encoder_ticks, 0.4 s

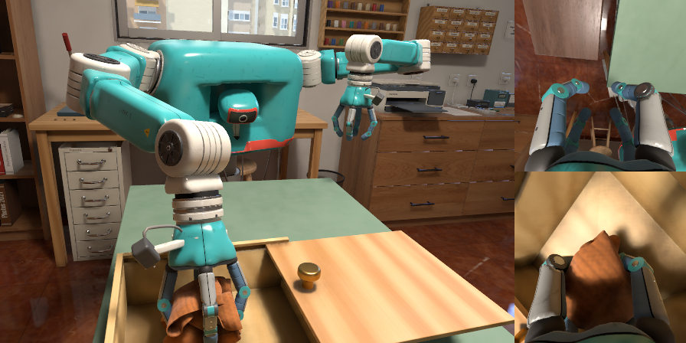R joints 85 46 -83 47 88 -63 -143, 701 -362 37, 35 -7 -93, -89 27 -36, 42, tips 0 -30 123, 24 0 123, 0 25 123, -25 0 123. L joints 87 68 -62 131 -76 93 25, 345 213 140, 0 1 -100, 53 -84 -1, 47, tips 0 30 123, 30 0 123, 0 -30 123, -30 0 123. Torso joints 331. Base. Camera 1033 -509 362, -80 50 -33, 52 85 5
3017,2573,1100,2583,3045,1336,423,42,0,-30,123,24,0,123,0,25,123,-25,0,123,3036,2826,1338,3540,1179,3103,2330,47,0,30,123,30,0,123,0,-30,123,-30,0,123,331,0,0,2048

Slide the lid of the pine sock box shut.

3033,2577,1085,2582,3061,1331,419,110,0,-62,123,61,0,123,0,61,123,-62,0,123,3037,2826,1338,3540,1179,3103,2330,47,0,30,123,30,0,123,0,-30,123,-30,0,123,331,0,0,2048
